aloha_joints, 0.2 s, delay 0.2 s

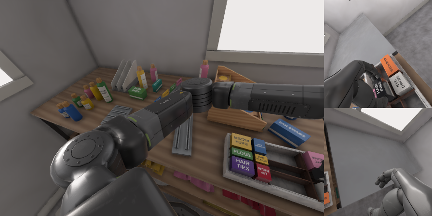R joints 101 58 -57 103 -114 106 -127, 514 -341 282, 0 1 -100, 94 -34 -1, 56, tips 15 11 124, 24 82 125, 6 82 125, -10 40 66, -21 39 59. L joints 89 9 -74 85 72 -68 14, 513 -120 112, 0 1 -100, -49 87 1, 43, tips 15 -17 124, 23 -75 125, 6 -75 125, -10 -42 56, -22 -41 51. Torso joints 208. Base. Head 52 40. Camera 110 65 496, 39 60 -70, 78 -62 -10
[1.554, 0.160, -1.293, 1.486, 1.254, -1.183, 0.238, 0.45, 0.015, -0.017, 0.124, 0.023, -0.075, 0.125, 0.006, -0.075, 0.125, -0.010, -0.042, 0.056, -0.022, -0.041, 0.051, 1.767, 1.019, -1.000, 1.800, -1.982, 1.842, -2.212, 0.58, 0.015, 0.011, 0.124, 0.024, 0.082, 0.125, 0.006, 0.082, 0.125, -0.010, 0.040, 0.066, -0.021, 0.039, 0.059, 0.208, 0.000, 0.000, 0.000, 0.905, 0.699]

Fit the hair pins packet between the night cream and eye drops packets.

[1.528, 0.165, -1.292, 1.482, 1.258, -1.162, 0.218, 0.29, 0.016, -0.028, 0.123, 0.024, -0.070, 0.125, 0.006, -0.070, 0.124, -0.011, -0.043, 0.056, -0.022, -0.041, 0.051, 1.767, 1.019, -0.999, 1.800, -1.981, 1.842, -2.212, 0.58, 0.015, 0.011, 0.124, 0.024, 0.082, 0.125, 0.006, 0.082, 0.125, -0.010, 0.040, 0.066, -0.022, 0.039, 0.059, 0.208, 0.000, 0.000, 0.000, 0.903, 0.699]
